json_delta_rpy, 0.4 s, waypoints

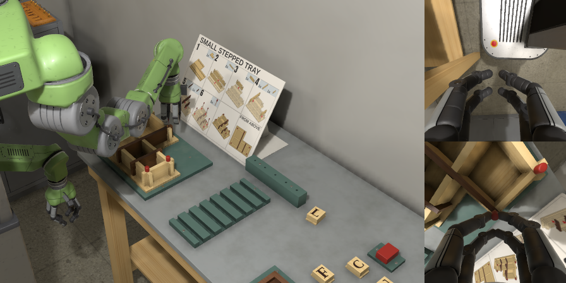R 529 141 899, 0 1 -100, 64 77 1, 6, tips 18 -11 145, 18 11 146, -18 5 145, -18 -4 145. L 134 195 630, 0 0 -100, -100 0 0, 9, tips 18 13 147, 18 -12 146, -18 -12 147, -18 13 146. Base. Camera -231 -1192 1980, 45 65 -61, 82 -57 0

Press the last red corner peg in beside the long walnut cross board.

{"right": {"position": {"x": -1.1, "y": -1.6, "z": -22.0}, "rotation": {"roll": -0.6, "pitch": -0.4, "yaw": -0.1}, "grip": 0.00, "thumb": {"thumb_x": 0.0, "thumb_y": 30.7, "thumb_z": -19.1}, "index": {"index_x": 0.0, "index_y": -44.1, "index_z": -32.9}, "middle": {"middle_x": 0.0, "middle_y": -39.9, "middle_z": -32.8}, "ring": {"ring_x": 0.0, "ring_y": 40.0, "ring_z": -33.0}}, "left": {"position": {"x": 0.7, "y": -0.2, "z": 0.1}, "rotation": {"roll": 0.1, "pitch": -0.1, "yaw": 0.0}, "grip": 0.08, "thumb": {"thumb_x": 0.0, "thumb_y": -0.1, "thumb_z": 0.0}, "index": {"index_x": 0.0, "index_y": -0.3, "index_z": 0.1}, "middle": {"middle_x": 0.0, "middle_y": -0.3, "middle_z": 0.1}, "ring": {"ring_x": 0.0, "ring_y": -0.4, "ring_z": 0.6}}, "base": {"forward": -0.3, "left": 0.7, "turn_left": 0.0}}
